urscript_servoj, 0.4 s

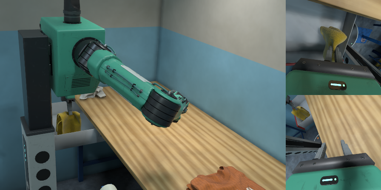R joints 52 80 -79 126 103 -46 -39, 387 -253 1007, 0 64 -77, 94 -26 -22, 50. L joints 33 86 -114 136 15 -36 81, 123 330 844, 0 -24 -97, -1 -97 24, 9. Torso joints 781. Base. Camera -349 -1418 1696, 45 81 -37, 89 -46 6
servoj([0.9025, 1.3903, -1.3873, 2.2042, 1.7963, -0.8064, -0.6850]) # right
rq_move(138) # right
servoj([0.5765, 1.5081, -1.9854, 2.3752, 0.2607, -0.6252, 1.4168]) # left
rq_move(233) # left
set_torso([0.781])
set_base([0.000, 0.000, 0.0000])

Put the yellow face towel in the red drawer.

servoj([0.5473, 1.4199, -1.9759, 2.3709, 0.2008, -0.6901, 1.5041]) # left
rq_move(241) # left
set_base([0.000, 0.000, 0.0002])
